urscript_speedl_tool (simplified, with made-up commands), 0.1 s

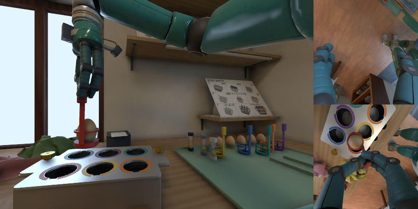R -154 -27 282, 2 100 -10, 72 -8 -69, 0, tips 0 -7 144, 12 -1 142, -12 10 147. L -429 -11 -330, 0 100 0, 70 0 72, 126, tips 0 75 145, 12 -74 147, -12 -74 147. Base. Head -46 0. Camera 232, 0 0 100, 100 0 0

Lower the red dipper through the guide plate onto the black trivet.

right: speedl(in_tool([-0.110, -0.038, 0.075, 0.00, 0.00, 0.00]), a=5)
right: rq_move(255)
right: set_thumb([0.000, 0.000, 0.000])
right: set_index([0.000, 0.000, 0.000])
right: set_middle([0.000, 0.000, 0.000])
left: speedl(in_tool([0.000, 0.000, 0.000, 0.00, 0.00, 0.00]), a=5)
left: rq_move(0)
left: set_thumb([0.000, 0.000, 0.000])
left: set_index([0.000, 0.000, 0.000])
left: set_middle([0.000, 0.000, 0.000])
set_base([0.000, 0.000, 0.00])
set_head([0.00, 0.00])
